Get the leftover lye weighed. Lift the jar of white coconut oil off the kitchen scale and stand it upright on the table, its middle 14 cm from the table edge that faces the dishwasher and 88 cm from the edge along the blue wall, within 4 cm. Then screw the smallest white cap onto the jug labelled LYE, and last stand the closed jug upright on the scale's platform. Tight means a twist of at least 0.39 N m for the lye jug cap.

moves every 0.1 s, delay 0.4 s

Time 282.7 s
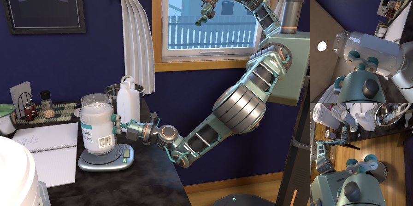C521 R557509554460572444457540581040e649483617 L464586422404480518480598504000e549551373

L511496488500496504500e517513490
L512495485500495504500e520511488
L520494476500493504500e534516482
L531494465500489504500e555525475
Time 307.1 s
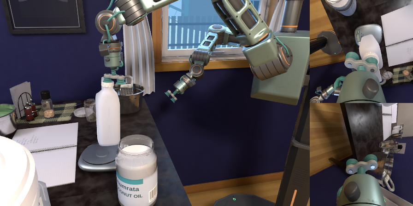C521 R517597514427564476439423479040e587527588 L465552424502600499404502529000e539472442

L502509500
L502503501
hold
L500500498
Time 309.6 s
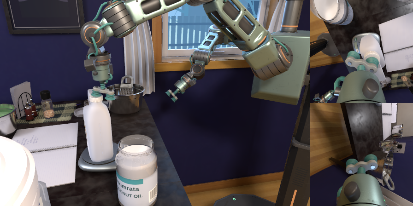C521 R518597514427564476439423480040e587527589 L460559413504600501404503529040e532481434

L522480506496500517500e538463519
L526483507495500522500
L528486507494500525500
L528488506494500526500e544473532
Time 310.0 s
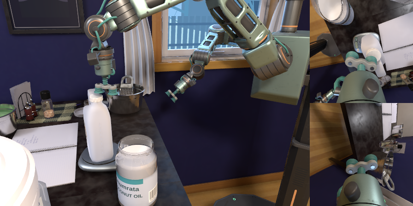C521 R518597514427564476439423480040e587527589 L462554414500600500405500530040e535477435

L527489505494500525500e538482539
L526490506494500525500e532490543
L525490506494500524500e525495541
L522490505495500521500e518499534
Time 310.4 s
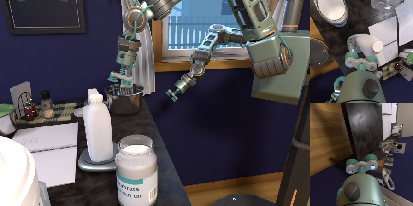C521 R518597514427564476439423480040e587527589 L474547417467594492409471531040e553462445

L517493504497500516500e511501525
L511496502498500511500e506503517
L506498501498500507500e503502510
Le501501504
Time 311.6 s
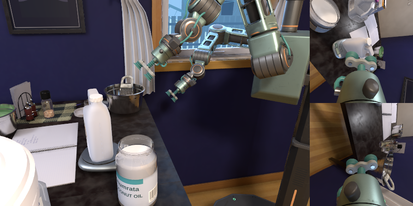C521 R518597514427564476439423480040e587527589 L489541420426564482434434537040e571457470

hold
hold
hold
hold
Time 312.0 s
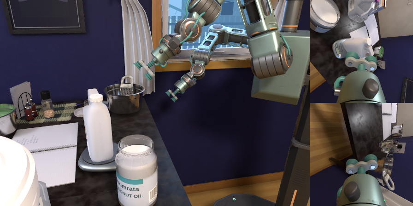C521 R518597514427564476439423480040e587527589 L489541420426564482434434537040e571457470

hold
hold
hold
hold
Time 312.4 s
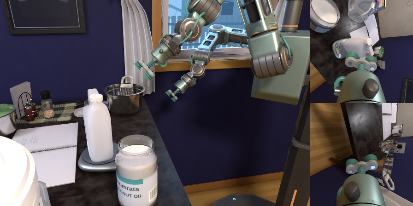C521 R518597514427564476439423480040e587527589 L489541420426564482434434537040e571457470

done
